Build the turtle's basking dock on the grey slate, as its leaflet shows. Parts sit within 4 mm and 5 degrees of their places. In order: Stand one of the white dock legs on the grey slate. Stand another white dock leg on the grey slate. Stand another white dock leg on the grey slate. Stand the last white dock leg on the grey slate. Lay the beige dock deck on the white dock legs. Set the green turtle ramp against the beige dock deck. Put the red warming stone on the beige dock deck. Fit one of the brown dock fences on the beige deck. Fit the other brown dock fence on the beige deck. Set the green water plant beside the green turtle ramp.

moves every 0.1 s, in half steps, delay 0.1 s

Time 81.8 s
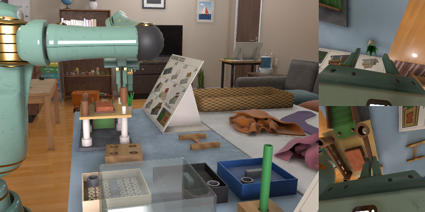C512 R469546526502600500598498519007e491504459 L466561618499600500481500598066e395499613

R500518498
R500516498
R498520500e498520500
R498522500e498522500
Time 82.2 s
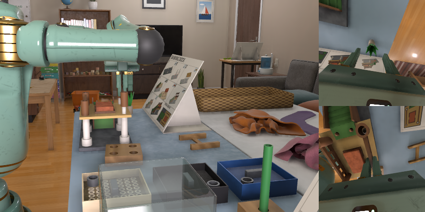C512 R469550526501600501598499519007e492507458 L466561618499600500481500598066e395499613

R498524500
R498522500
R498512500
hold
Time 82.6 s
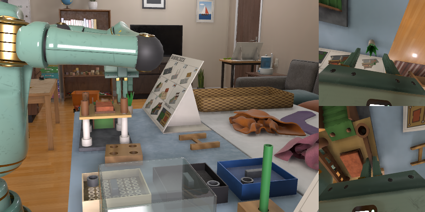C512 R469555526501600501598499519007e491511458 L466561618499600500481500598066e395499613

hold
R500502500
R500502500500500500517
hold
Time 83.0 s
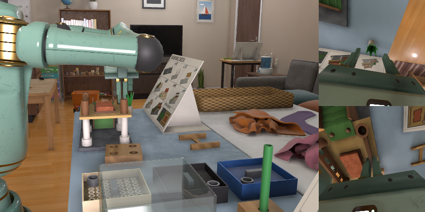C512 R469556526501600501598499519008e491511458 L466561618499600500481500598066e395499613

hold
hold
R498498498
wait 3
R498478500 L502518500500502500500
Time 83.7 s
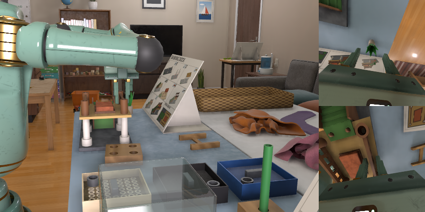C512 R469556526501600501598499519024e491511458 L466561618499600500481500598066e395499613

R500458500 L502540500498502500500
R503444496 L502560500498502500500
R507442485 L500568500
R525452458 L500556498
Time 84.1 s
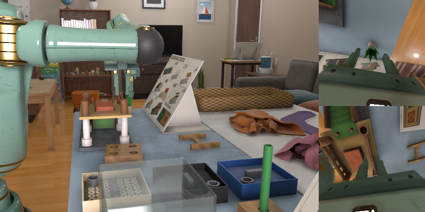C512 R469547525501600501598499519024e492506458 L467571619499600499482501598066e396504612

R542466429 L500538498
R552478412 L500518498
R552488412e500496404 L498504500500500500460
R540494432e497500424 L498498500500500500460
